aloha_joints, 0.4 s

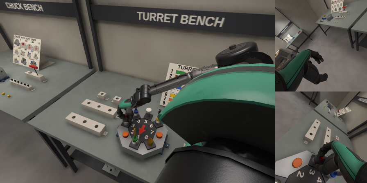R joints 71 87 -107 105 56 -21 34, 405 -404 119, -2 2 -100, 99 13 -2, 34, tips 14 22 124, 24 69 126, 5 72 125, -10 42 56, -22 42 51. L joints 85 87 -66 109 82 -74 23, 455 406 448, -1 0 -100, -100 -1 1, 43, tips 15 -17 125, 24 -76 125, 6 -76 125, -10 -41 66, -22 -39 59. Torso joints 426. Base. Head -51 38. Camera 56 -68 678, 49 -61 -62, -78 -63 0
[1.489, 1.523, -1.155, 1.901, 1.428, -1.296, 0.397, 0.45, 0.015, -0.017, 0.125, 0.024, -0.076, 0.125, 0.006, -0.076, 0.125, -0.010, -0.041, 0.066, -0.022, -0.039, 0.059, 1.232, 1.514, -1.868, 1.836, 0.969, -0.372, 0.590, 0.35, 0.014, 0.022, 0.124, 0.024, 0.069, 0.126, 0.005, 0.072, 0.125, -0.010, 0.042, 0.056, -0.022, 0.042, 0.051, 0.426, 0.000, 0.000, 0.000, -0.894, 0.664]

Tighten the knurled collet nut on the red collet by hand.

[1.487, 1.523, -1.157, 1.900, 1.428, -1.293, 0.397, 0.45, 0.015, -0.017, 0.125, 0.024, -0.076, 0.125, 0.006, -0.076, 0.125, -0.010, -0.041, 0.066, -0.021, -0.039, 0.059, 1.224, 1.458, -1.876, 1.946, 0.467, -0.747, 1.505, 0.20, 0.018, 0.042, 0.119, 0.022, 0.059, 0.123, 0.006, 0.061, 0.122, -0.011, 0.042, 0.057, -0.022, 0.042, 0.051, 0.427, 0.000, 0.000, 0.000, -0.894, 0.664]
